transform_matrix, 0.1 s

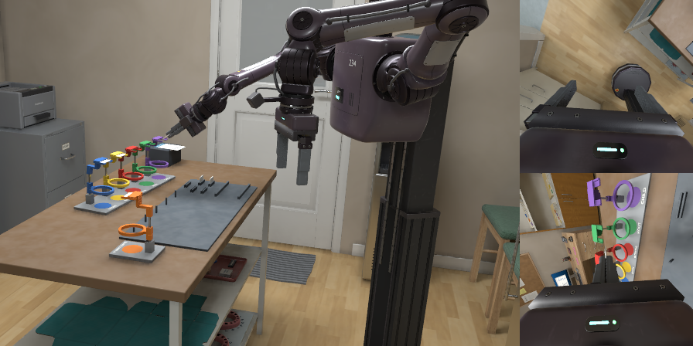R 530 -551 222, 64 -45 -62, -53 33 -78, 1. L 423 374 352, 0 0 -100, 0 -100 0, 110. Base. Camera 818 1394 661, -29 -91 -28, -96 29 5
right matrix: -0.552 -0.531 0.643 0.530 -0.833 0.326 -0.446 -0.551 0.027 -0.782 -0.623 0.222; gripper: 0.001
left matrix: 1.000 0.000 -0.002 0.423 0.000 -1.000 0.001 0.374 -0.002 -0.001 -1.000 0.352; gripper: 0.110
base: 0.000 0.000 0.000

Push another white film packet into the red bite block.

right matrix: -0.564 -0.394 0.726 0.544 -0.826 0.242 -0.509 -0.539 0.025 -0.887 -0.462 0.224; gripper: 0.000
left matrix: 1.000 0.000 -0.001 0.423 0.000 -1.000 0.000 0.374 -0.001 0.000 -1.000 0.352
